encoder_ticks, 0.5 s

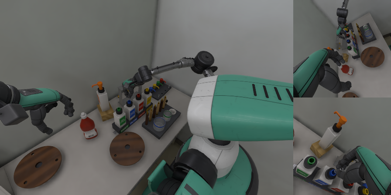R joints 126 32 -103 105 76 -75 75, 542 -43 249, -1 0 -100, 100 -1 -1, 2, tips 15 37 124, 24 52 125, 6 57 126, -10 42 60, -22 40 54. L joints 146 66 -97 80 133 -103 -40, 430 328 463, 0 0 -100, -35 94 0, 53, tips 16 -13 125, 24 -81 126, 7 -81 126, -10 -40 66, -21 -39 60. Torso joints 209. Base. Camera 97 348 800, 45 -57 -69, -74 -67 7
3480,2418,879,3240,2916,1195,2906,2,15,37,124,24,52,125,6,57,126,-10,42,60,-22,40,54,3714,2804,949,2955,3559,881,1597,53,16,-13,125,24,-81,126,7,-81,126,-10,-40,66,-21,-39,60,209,0,0,2048

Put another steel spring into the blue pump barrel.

3467,2420,871,3247,2903,1200,2915,0,16,43,123,23,49,125,6,52,124,-11,42,60,-21,40,54,3714,2805,950,2955,3560,881,1597,54,15,-13,125,24,-82,126,7,-81,125,-10,-40,65,-21,-39,59,209,0,0,2048
